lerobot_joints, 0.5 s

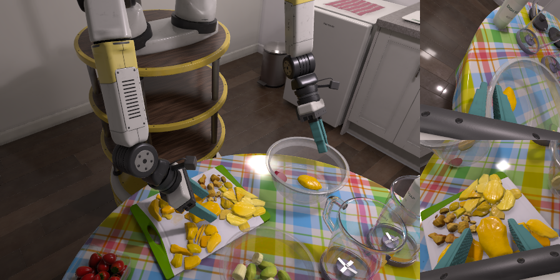R joints 16 65 -8 87 59 43 38, 661 -180 39, 18 57 -80, 95 -30 0, 69. L joints -1 58 -17 113 157 34 44, 693 218 76, 65 -6 -76, 32 -89 34, 14. Camera 1103 -463 703, -64 42 -64, 54 84 1
{"right_j1.pos": 15.7, "right_j2.pos": 65.4, "right_j3.pos": -7.7, "right_j4.pos": 87.0, "right_j5.pos": 58.5, "right_j6.pos": 42.6, "right_j7.pos": 38.1, "right_grip.pos": 63, "left_j1.pos": -0.6, "left_j2.pos": 58.1, "left_j3.pos": -16.8, "left_j4.pos": 112.7, "left_j5.pos": 157.2, "left_j6.pos": 34.1, "left_j7.pos": 43.9, "left_grip.pos": 12}

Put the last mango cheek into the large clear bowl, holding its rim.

{"right_j1.pos": 15.3, "right_j2.pos": 67.5, "right_j3.pos": -7.0, "right_j4.pos": 85.7, "right_j5.pos": 59.4, "right_j6.pos": 41.3, "right_j7.pos": 38.0, "right_grip.pos": 60, "left_j1.pos": -0.6, "left_j2.pos": 58.3, "left_j3.pos": -16.8, "left_j4.pos": 112.6, "left_j5.pos": 157.2, "left_j6.pos": 34.2, "left_j7.pos": 43.9, "left_grip.pos": 10}
